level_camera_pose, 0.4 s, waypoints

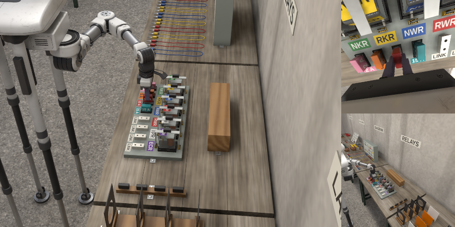R -121 1248 1669, 0 100 -1, -10 -1 -100, 19. Base. Camera 1312, -1 63 78, 100 1 0
R470812667500600499490499400019 B500500500

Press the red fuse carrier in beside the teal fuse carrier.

R470817667500600499490499400000
